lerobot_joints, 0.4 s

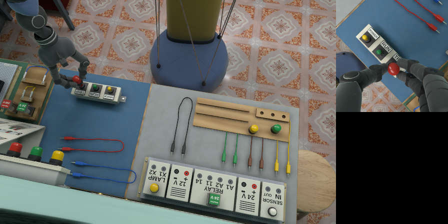R joints 133 72 -129 129 -70 8 -162, 603 -405 113, 18 17 -97, 60 -80 -3, 17, tips 0 -19 176, 15 20 178, -15 21 178. Torso joints 573. Base. Camera 1008 -26 949, -34 -5 -94, -9 100 -2
{"j1.pos": 132.9, "j2.pos": 72.1, "j3.pos": -129.0, "j4.pos": 128.6, "j5.pos": -70.2, "j6.pos": 8.0, "j7.pos": -161.8, "grip.pos": 11, "thumb_x.pos": 0.0, "thumb_y.pos": -19.1, "thumb_z.pos": 176.5, "index_x.pos": 15.2, "index_y.pos": 19.8, "index_z.pos": 177.9, "middle_x.pos": -15.2, "middle_y.pos": 20.5, "middle_z.pos": 178.4, "t1.pos": 572.8, "forward.pos": 0.0, "left.pos": 0.0, "turn_left.pos": 0.0}

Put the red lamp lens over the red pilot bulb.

{"j1.pos": 129.3, "j2.pos": 72.7, "j3.pos": -127.3, "j4.pos": 130.0, "j5.pos": -69.8, "j6.pos": 3.3, "j7.pos": -161.6, "grip.pos": 1, "thumb_x.pos": 0.0, "thumb_y.pos": -11.5, "thumb_z.pos": 173.6, "index_x.pos": 15.2, "index_y.pos": 13.9, "index_z.pos": 176.0, "middle_x.pos": -15.2, "middle_y.pos": 14.2, "middle_z.pos": 176.4, "t1.pos": 573.5, "forward.pos": 0.0, "left.pos": 0.0, "turn_left.pos": 0.0}
